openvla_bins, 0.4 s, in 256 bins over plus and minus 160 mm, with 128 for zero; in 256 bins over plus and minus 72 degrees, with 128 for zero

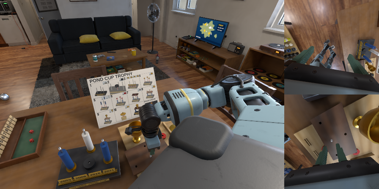R 40 244 623, 7 79 61, -23 -58 78, 28. L -351 239 42, -1 81 59, 7 -59 80, 110. Base. Head -46 37. Camera 1416, 0 -80 -60

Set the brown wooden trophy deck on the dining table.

128 134 133 129 114 117 66 128 128 128 128 128 128 255 128 128 128 128 128
